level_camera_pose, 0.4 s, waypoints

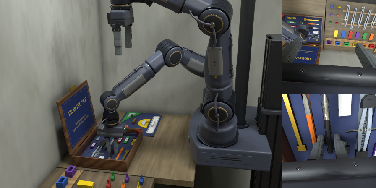R -138 671 1216, 0 100 1, -97 0 22, 20. L -61 199 1036, 0 100 0, -22 0 -98, 110. Base. Camera 695, -1 33 94, 100 3 0
R466668554500600501403500522020 L485550509500600500478500402110 B500500500

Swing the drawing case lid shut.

R466667554500600501403500522025 L484550509500600500478500402070
